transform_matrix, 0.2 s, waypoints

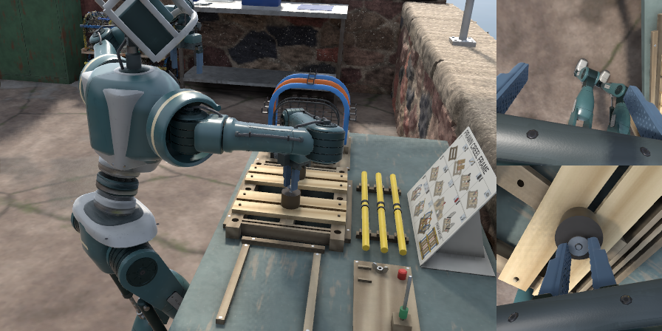R 419 -187 118, 0 0 -100, 1 -100 0, 21. L 400 363 359, 0 -1 -100, 26 -97 1, 110. Base. Camera -523 -1183 826, 56 71 -43, 79 -61 2
right matrix: 1.000 0.009 0.004 0.419 0.009 -1.000 0.001 -0.187 0.004 0.000 -1.000 0.118; gripper: 0.021
left matrix: 0.965 0.261 -0.002 0.400 0.261 -0.965 -0.007 0.363 -0.003 0.006 -1.000 0.359; gripper: 0.110
base: 0.000 0.000 0.000

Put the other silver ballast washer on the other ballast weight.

right matrix: 1.000 -0.003 0.003 0.419 -0.003 -1.000 0.001 -0.188 0.003 -0.001 -1.000 0.104; gripper: 0.000
left matrix: 0.968 0.252 -0.002 0.400 0.252 -0.968 -0.006 0.363 -0.003 0.006 -1.000 0.359
